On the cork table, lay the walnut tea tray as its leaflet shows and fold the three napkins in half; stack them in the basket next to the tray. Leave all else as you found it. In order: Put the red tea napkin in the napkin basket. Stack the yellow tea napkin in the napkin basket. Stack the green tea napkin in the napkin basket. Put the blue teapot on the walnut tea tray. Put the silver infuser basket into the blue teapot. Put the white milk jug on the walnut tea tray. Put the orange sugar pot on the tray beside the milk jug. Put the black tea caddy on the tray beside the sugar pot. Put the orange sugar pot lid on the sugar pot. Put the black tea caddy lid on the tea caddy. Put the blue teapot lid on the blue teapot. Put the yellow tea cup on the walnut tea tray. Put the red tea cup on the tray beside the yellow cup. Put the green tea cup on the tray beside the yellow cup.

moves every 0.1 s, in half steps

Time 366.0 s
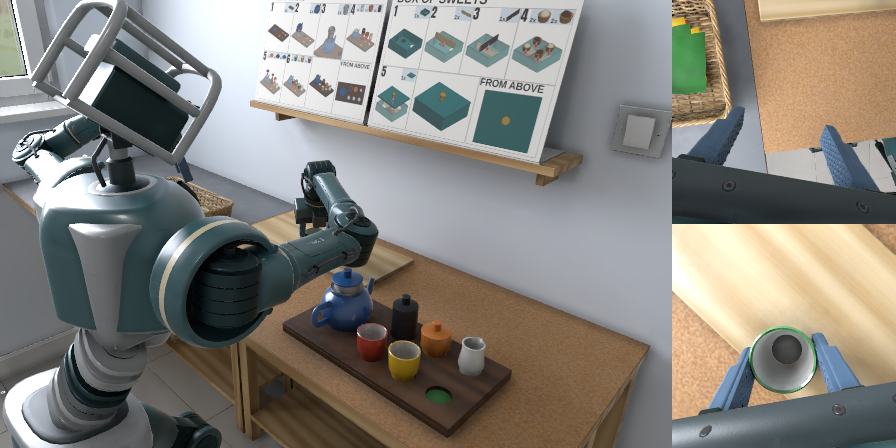C524 R486649560493594534598500520056e507604468 L406607563523597511545499411077e328589543

R500500500500500500490
R500500500500500500490
R500500500500500500490
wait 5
R500488500
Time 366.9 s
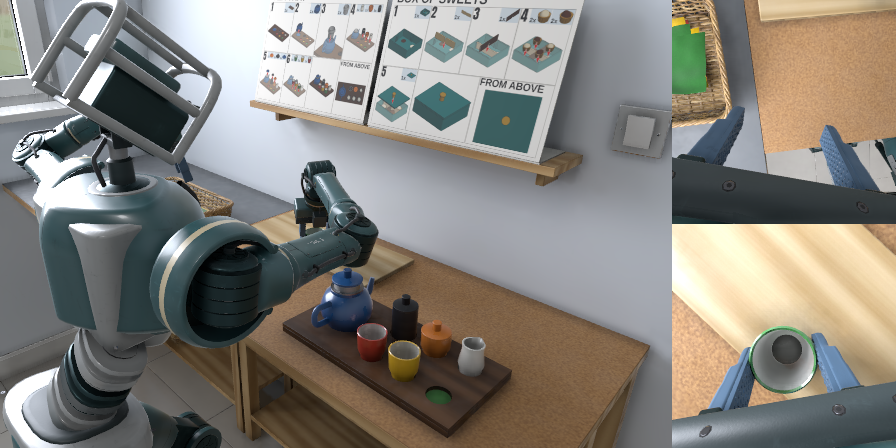C524 R486649560493594533598500520055e507604468 L406607563523597511545499411077e328589543

R502474499
R501458497
R500446496
R503436488
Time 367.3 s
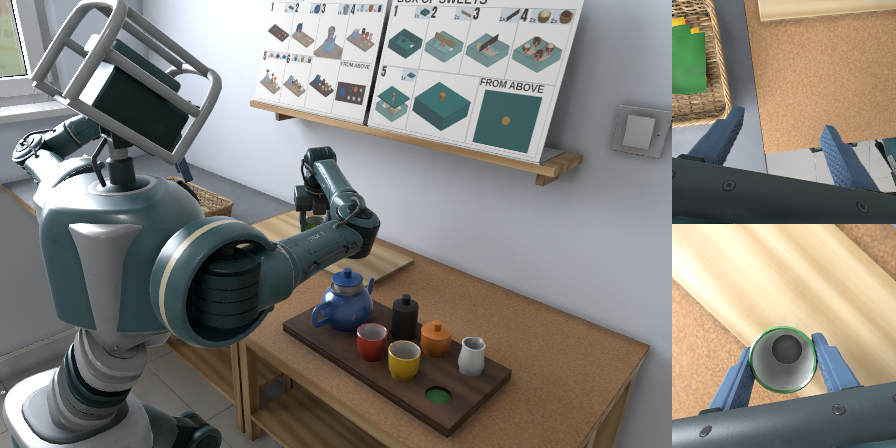C524 R486639559493594534598500520055e508600468 L406607563523597511545499411077e328589543

R508434477
R516442461500498500500
R521450447
R525454441500498500500
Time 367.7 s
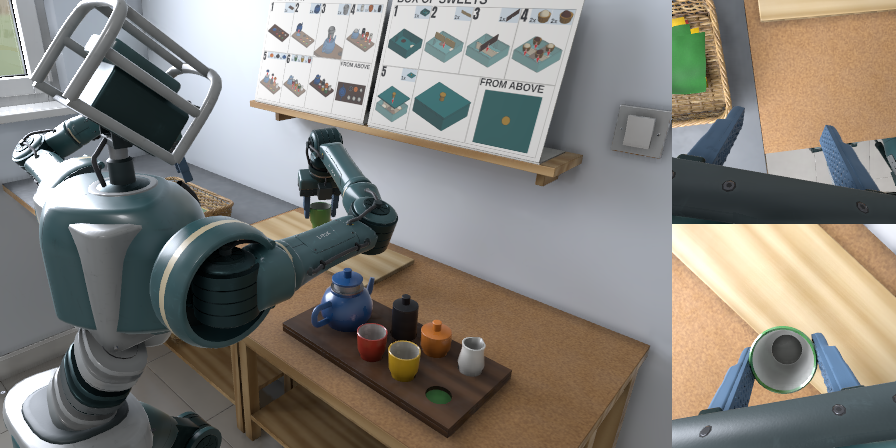C524 R490627550493594534598500521055e515595463 L406607563523597511545499411077e328589543

R524456440
R524456440498498501500
R524456440
R524456440500498500500
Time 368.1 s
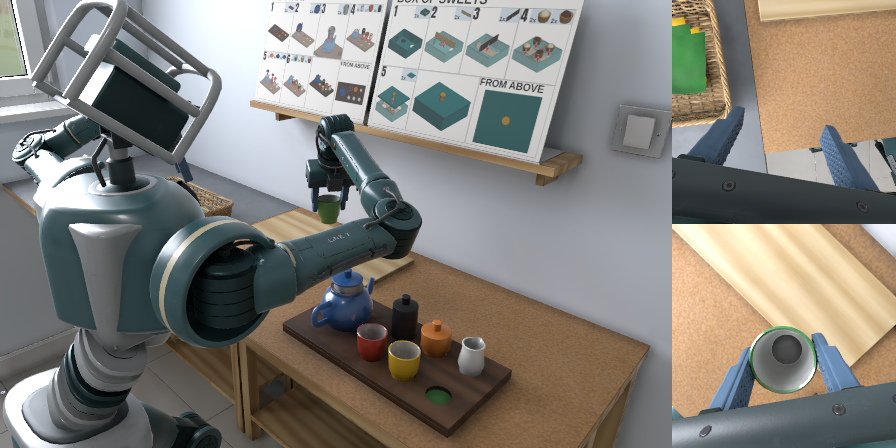C524 R496617537493594534598500522055e524592453 L406607563523597511545499411077e328589543

R523458438500498500500
R524466435498496501500
R526478434
R527488432500498500500
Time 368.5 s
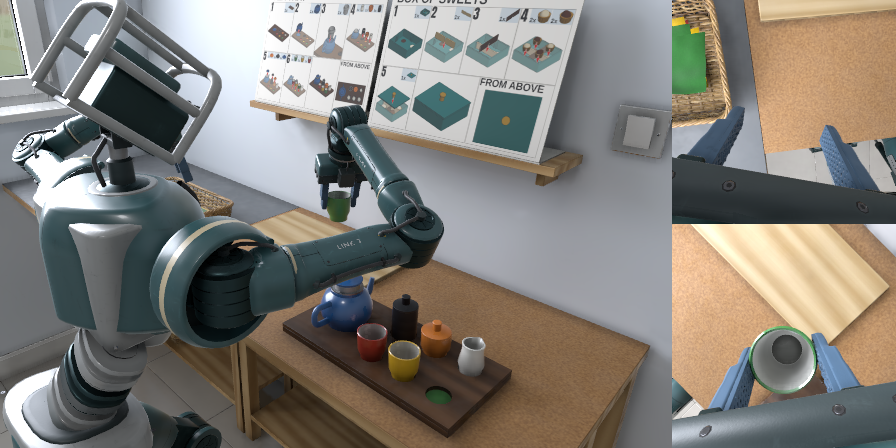C524 R501610524492594534597500524055e531590442 L406607563523597511545499411077e328589543

R528498429500498500500
R530500428500496500500
R529502426
R529500426497496499500
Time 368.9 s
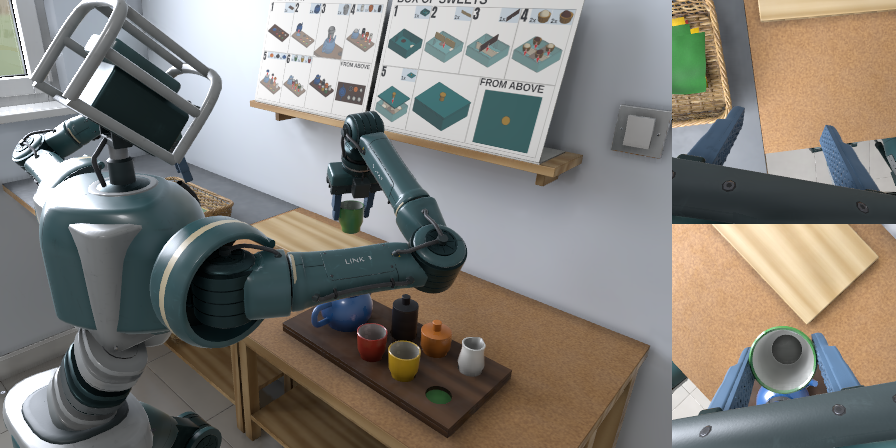C524 R508610506491594534597499526055e537593427 L406607563523597511545499411077e328589543

R529500426
R528500429498498501500
R530500428500498500500
R529500426500496500500
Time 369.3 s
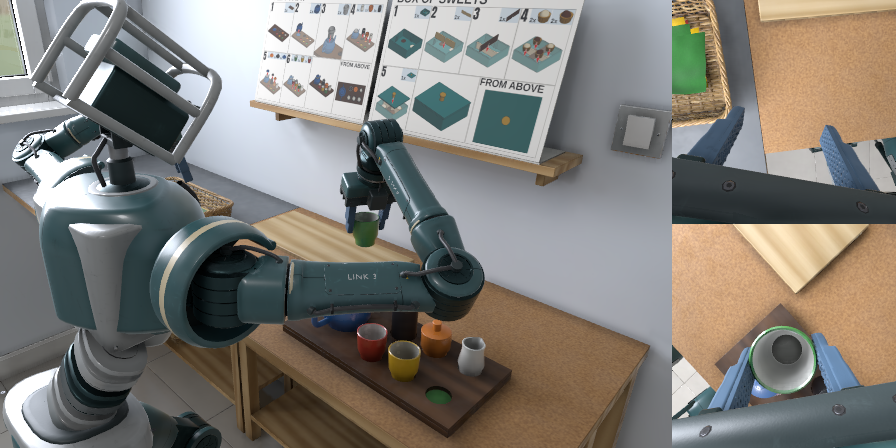C524 R515610490491594533596499528055e540594411 L406607563523597511545499411077e328589543

R527502427498496501500
R527500427
R530500428500498500500
R530500428500496500500
